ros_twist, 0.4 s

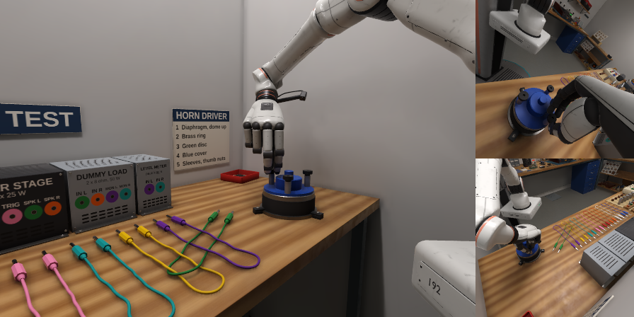R 355 -469 913, 0 1 -100, 9 100 0, 15, tips 13 47 176, 34 83 177, 9 85 178, -15 61 79, -32 59 72. Base. Camera 422 260 1038, 4 -99 -14, -100 -4 0

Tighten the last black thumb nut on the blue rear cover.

twist: {linear: {x: 0.000, y: -0.002, z: 0.042}, angular: {x: 0.00, y: 0.00, z: 0.03}}
gripper: {position: 0.024}
thumb: {thumb_x: -0.004, thumb_y: -0.021, thumb_z: 0.002}
index: {index_x: 0.002, index_y: 0.016, index_z: 0.002}
middle: {middle_x: 0.000, middle_y: 0.017, middle_z: 0.002}
ring: {ring_x: 0.000, ring_y: -0.002, ring_z: 0.003}
little: {little_x: -0.001, little_y: -0.003, little_z: 0.001}
cmd_vel: {linear: {x: 0.000, y: 0.000}, angular: {z: 0.000}}
